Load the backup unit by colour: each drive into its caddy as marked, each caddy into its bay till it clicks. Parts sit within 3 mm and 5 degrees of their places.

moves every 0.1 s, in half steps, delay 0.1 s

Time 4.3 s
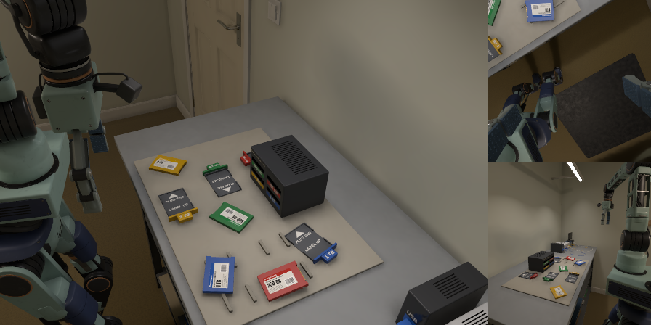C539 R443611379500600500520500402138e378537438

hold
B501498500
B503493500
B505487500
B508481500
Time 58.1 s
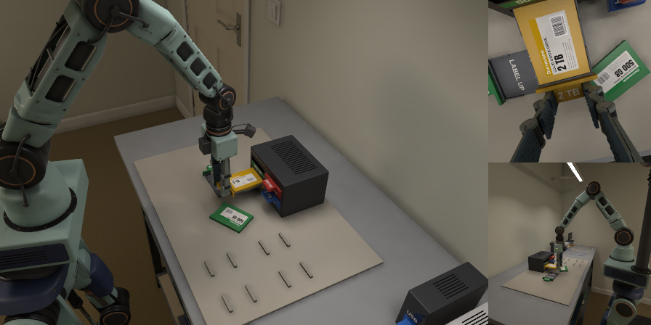C539 R487692469500600500548500412039e445556432

R545500530
R555500529
R560500529
R558500530502500499500
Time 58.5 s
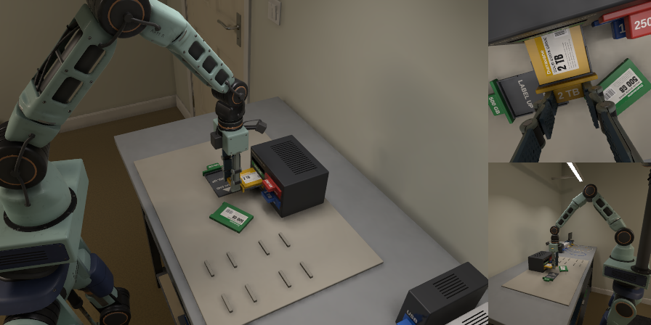C539 R497692475500600499545499411039e451561436

R548500525
R537498518
R527498512
R522500510
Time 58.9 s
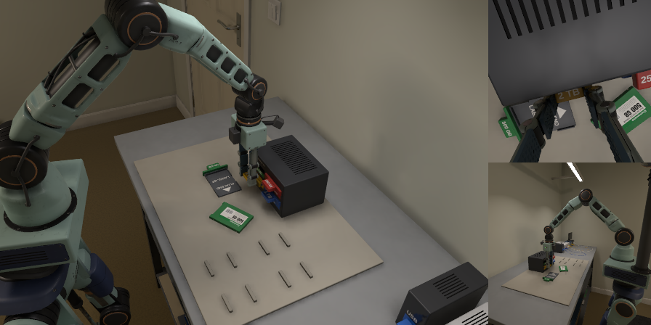C539 R507692480500600499545499411039e455566438

R518500509
R518498509
R518500509
hold
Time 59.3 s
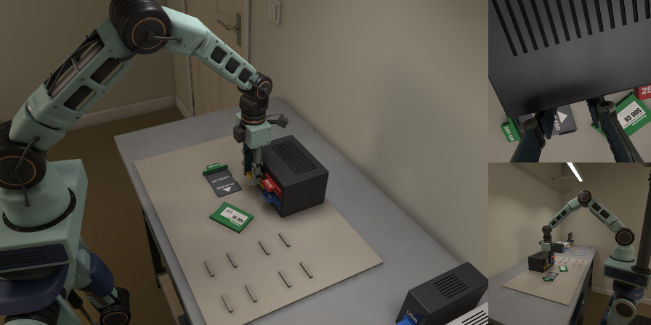C539 R508693480499600498545499411039e456568438

hold
R508498504e501496491
R500500500503500497512
R498500501
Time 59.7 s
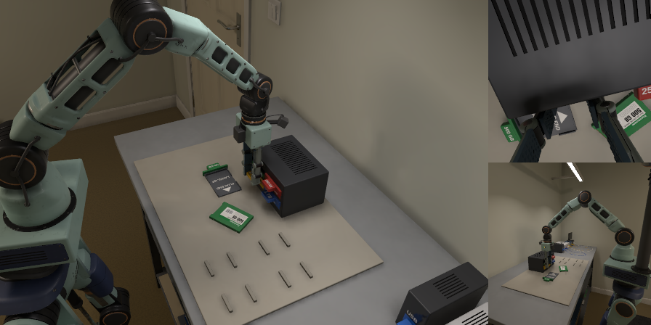C539 R508693480499600499545499411040e456567437

hold
hold
hold
hold
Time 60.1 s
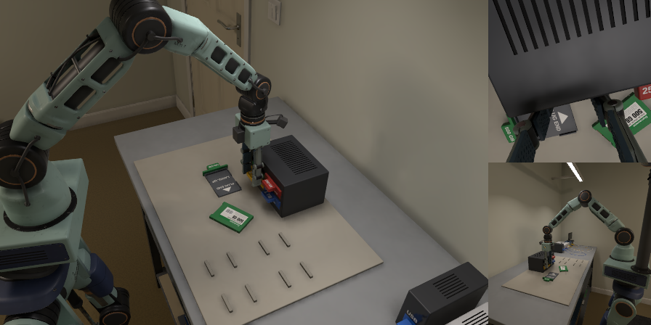C539 R508693481500600500545500411051e456567437

R480490490500496500504
R460482481500490500539
R457484478500468500500
R462494478498444501500
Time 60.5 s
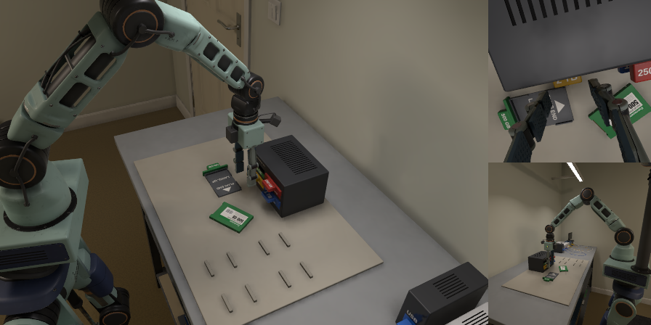C539 R501690477501600500555500417071e452562434

R472502477498428501500
R483506474500424500500
R489508466500424500500
R489508457500422500500
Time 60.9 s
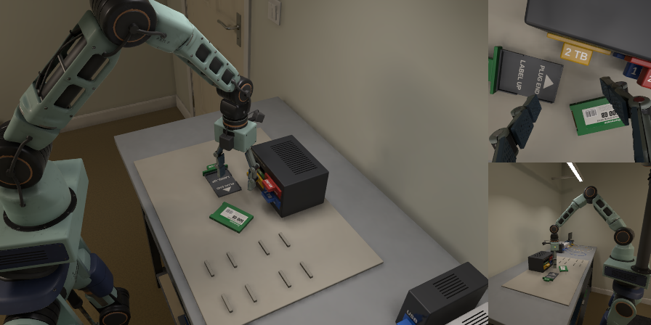C539 R497691471501600500591499459090e452560426

R488508454500422500500
R489508451498422501500
R491506452498422501500
R493506456501422502500
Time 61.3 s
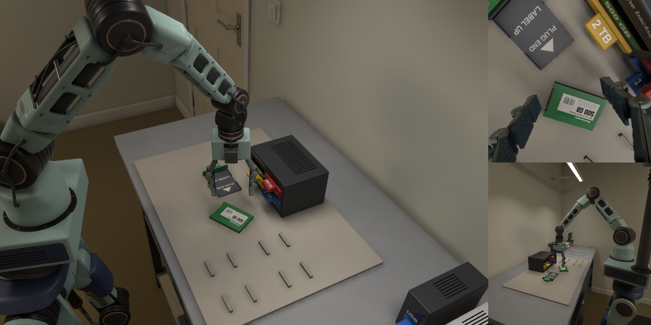C539 R495692461501600500598499517090e452559416

R496508461500422500500
R498510467500422500500
R501508477498430501500e510518459
R503508482498442501500
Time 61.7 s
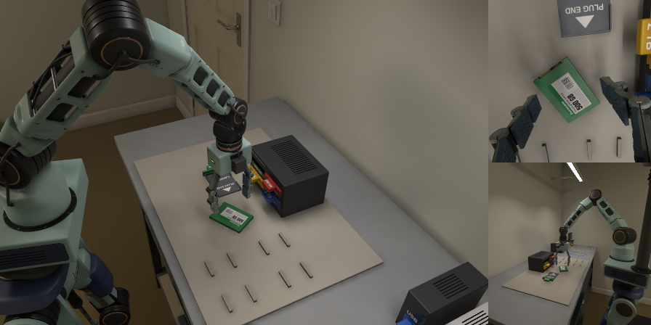C539 R494694454500600500573500568090e454562406

R503506489500456500500
R500502494500472500500
R501502497500486500500
hold
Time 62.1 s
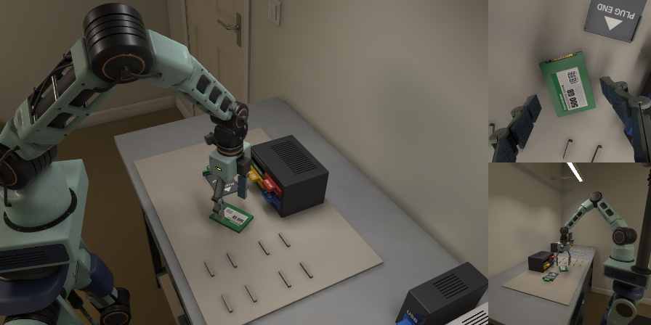C539 R495695452500600500555500584090e455564403

hold
hold
R497512499
R497526499
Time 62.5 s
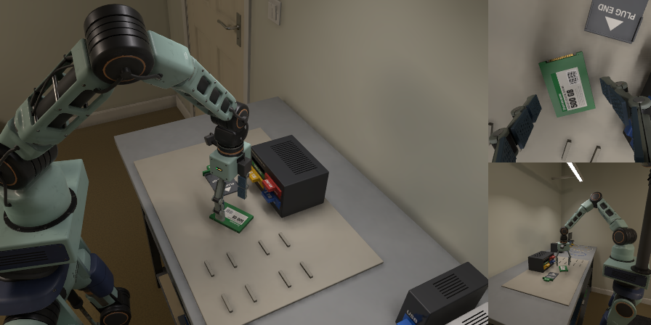C539 R495696452500600500555500584090e456564403

R497534499
R498532501500500500492
R498524501
R500516500
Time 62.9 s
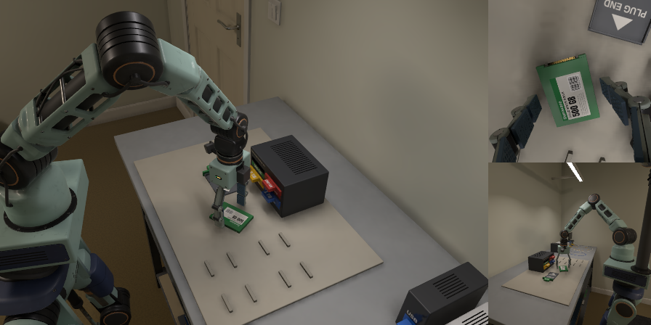C539 R494703452500600500555500584082e459568404

hold
hold
R500500500500500500478
hold
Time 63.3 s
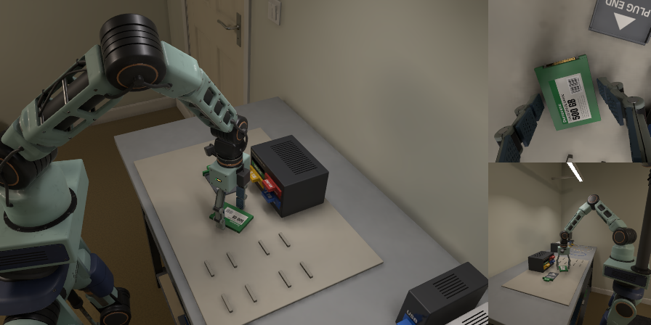C539 R494704452500600500555500584076e459568405

hold
hold
hold
hold
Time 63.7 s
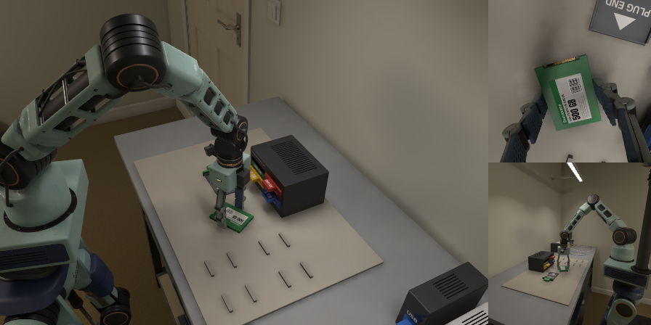C539 R494704452500600500555500584069e459568405

hold
hold
R500482500
R500466500500504500500
R499460504500526500500
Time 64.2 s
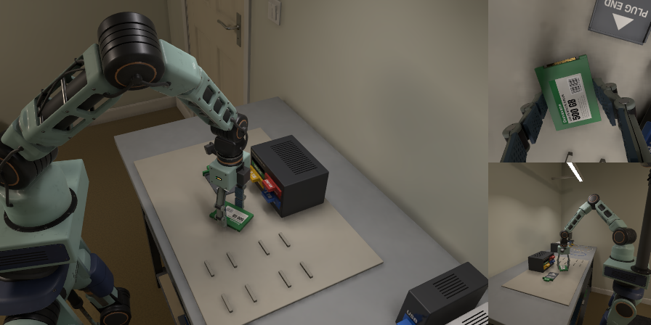C539 R494700452500600500556500583069e457566404

R497464511500548500500
R497478518499566498500
R496492520499578498500
R496500520500582500500
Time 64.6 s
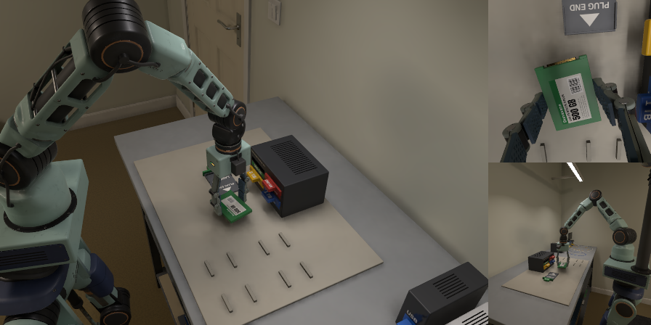C539 R493695455501600500588499548069e453561410

R498500520502582499500
R498498520502582499500
R496498520501584497500
R496500520501584497500
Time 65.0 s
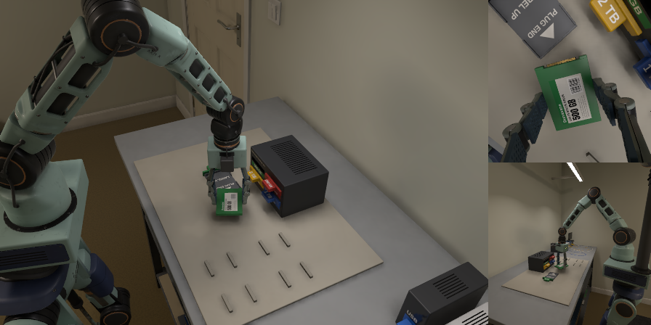C539 R493695460502600500599498486069e450558420

R496500520502582499500
R496498520502582499500
R496498520502582499500e489494533
R496498522501584497500e489496533
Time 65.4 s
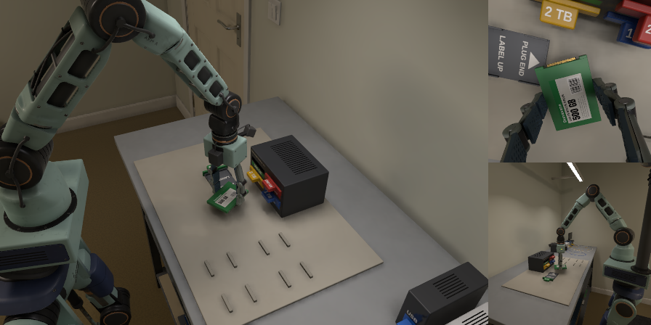C539 R492695464503600499572498430069e447557428

R498500521503584497500e486496536
R497500524504582499500
R493498525504582499500
R494498529503584497500
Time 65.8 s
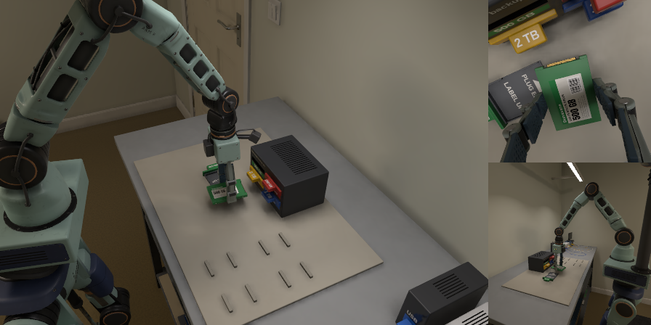C539 R491695469504600499516499401069e444556436

R494498533503584497500
R494500540503582497500
R492500542505582496500
R491498545505582496500
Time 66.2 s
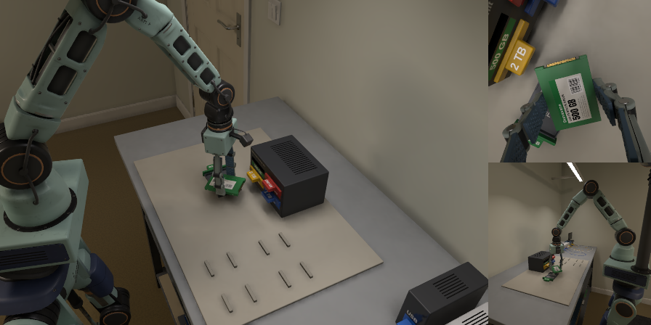C539 R489694478506600499454502411069e439556447

R491498545505582496500
R493502538505570496500
R493504532505556496500
R496510520503536497500
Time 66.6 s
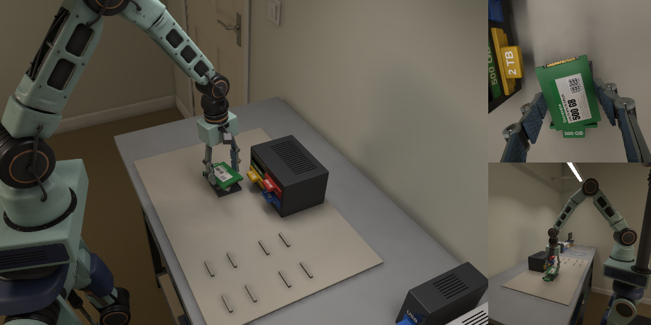C539 R488695486508600499415506447069e434558456

R499516509501518497500
R501514502
hold
hold
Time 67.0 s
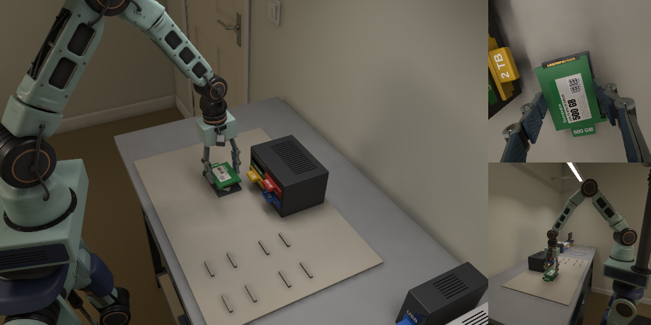C539 R488697487509600498412508454069e434559459

hold
R499510498501500502500
R501518497501500504500
R502518499
R501514502
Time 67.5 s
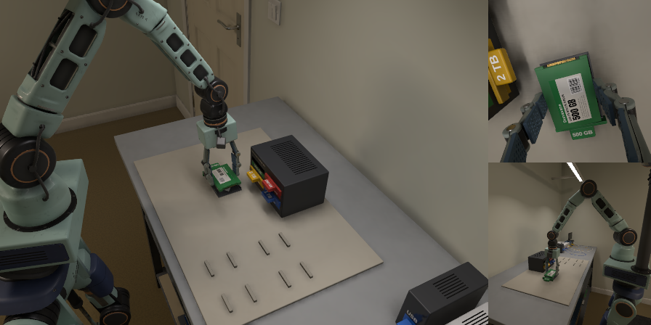C539 R488700487508600499411506454069e436561459

R497508505502500499500
R496504508
R497504503504500501500
R496504501507500502500
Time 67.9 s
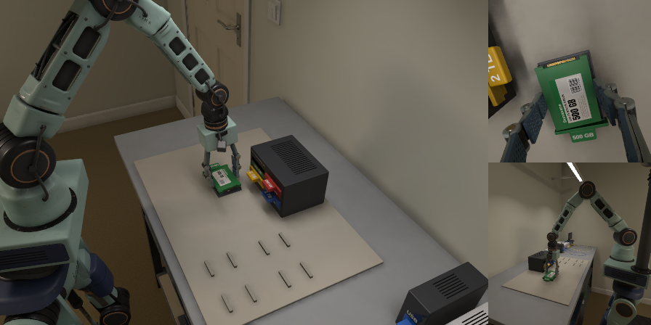C539 R487701488508600500411507454069e437562459

R497502497
R495502497499500504500
R496506499497500509500
R500508500494500514500
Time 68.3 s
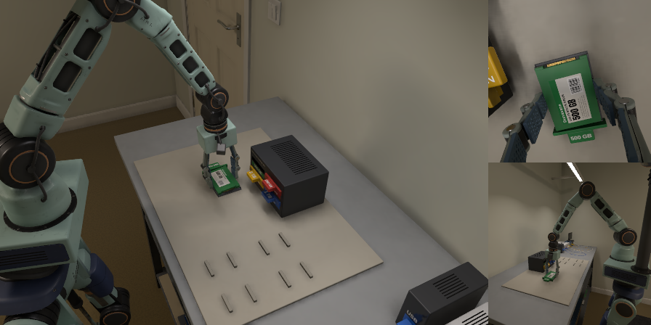C539 R486702488505600502411505454069e439562458

R502506499
hold
hold
hold
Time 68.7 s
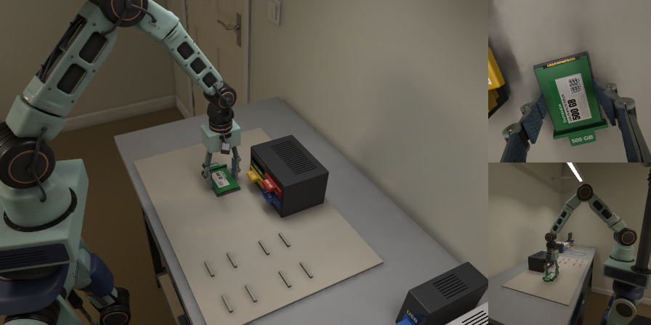C539 R486703488500600499411499454069e441564458

R500502500500500500510
hold
hold
hold
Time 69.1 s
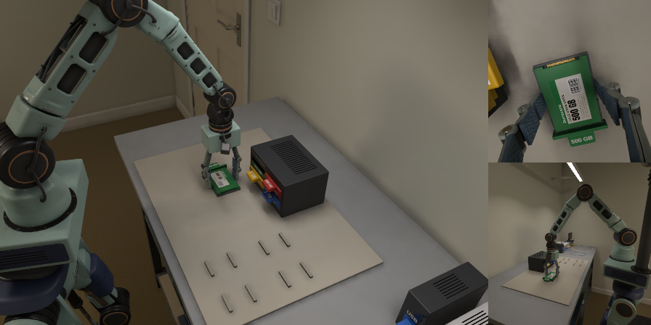C539 R486703488499600499411499454079e441564458

hold
hold
R500488500
R499476503
R492472515
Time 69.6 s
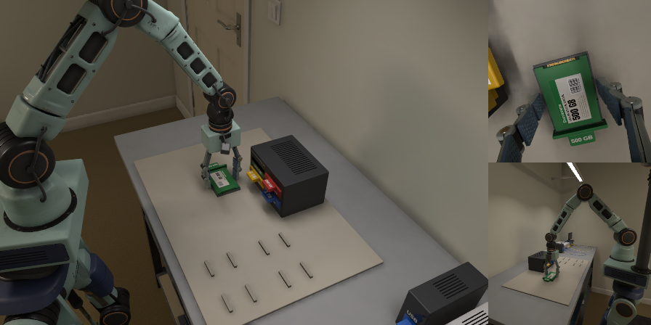C539 R487701488500600499411499454079e440563458

R484478530500500500476
R476484551
R468490565
R471498561
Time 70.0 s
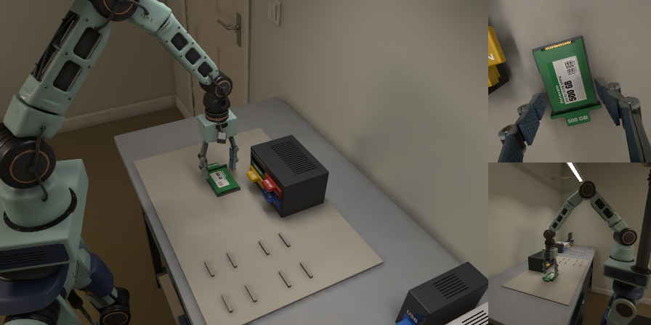C539 R482697496500600500411500454065e435562461

R479504546502500499500
R488506527
R493504511
R499502503
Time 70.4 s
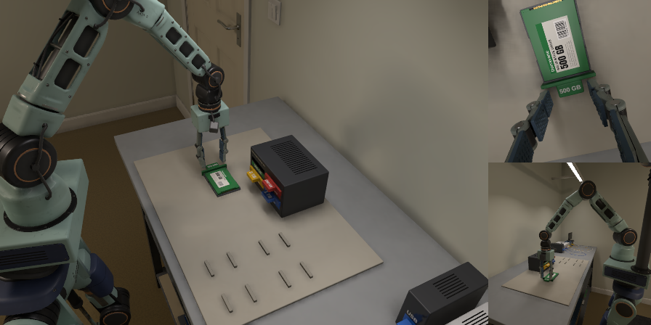C539 R478698505500600500411500454055e433563465

hold
hold
R499510498
R499518498
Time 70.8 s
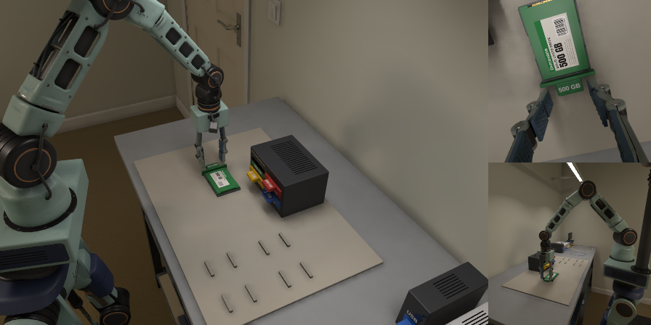C539 R478699505500600500411500454055e433564465

R500520500
R500518500500500500494
R500512500
R500508500
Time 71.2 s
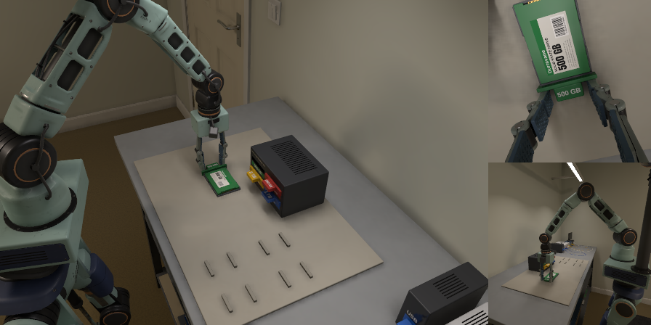C539 R478702505500600500411500454049e435566466

hold
hold
R500500500500500500481
hold
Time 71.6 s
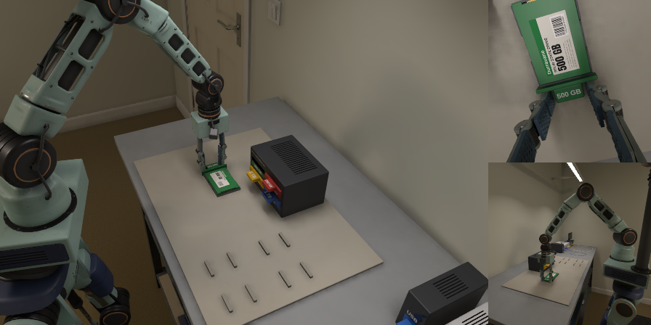C539 R478703505500600500411500454043e435566467

hold
hold
hold
hold
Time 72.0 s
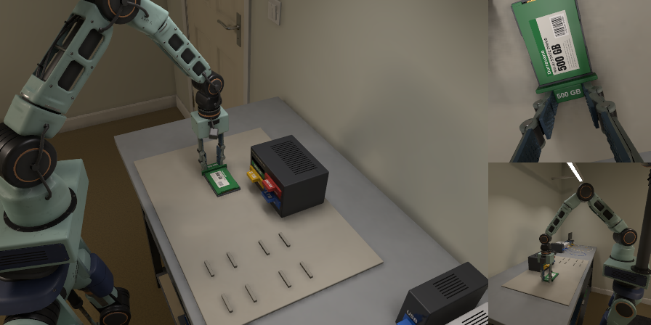C539 R478703505500600500411500454039e435566467

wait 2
R500482500e498490488
R495464497500496500500
R478454484500478500500
R458456473500460500500
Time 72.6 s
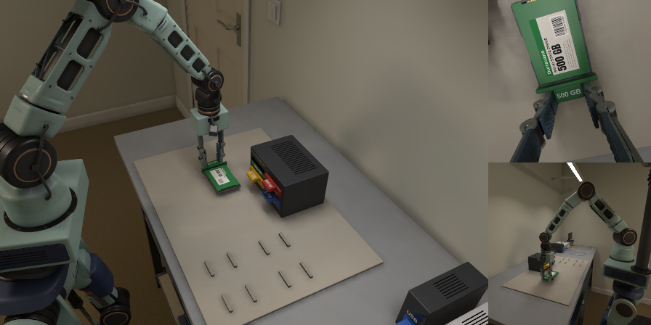C539 R477698504500600500413500451039e433561462

R447466464500446500500
R445476459498438501500
R460480452498434501500
R479480446499434503500
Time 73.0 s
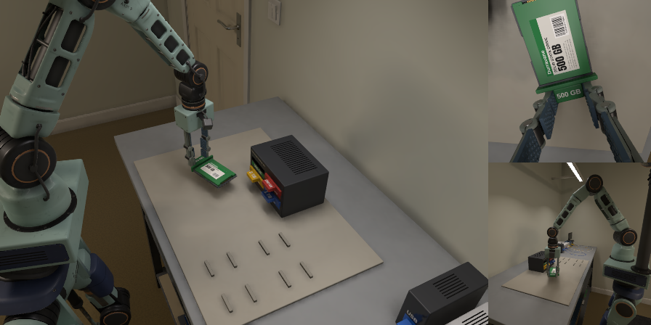C539 R466691496500600501441501419039e428553452

R500482441499434503500
R516482438500432500500
R530480434500432500500
R537480432500432500500
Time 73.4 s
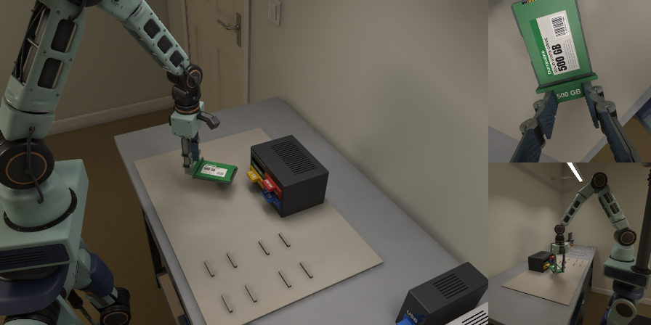C539 R467687483499600501488501401039e429548440

R542480432500434500500
R542482434500436500500
R543484449499446498500
R542488466499458498500
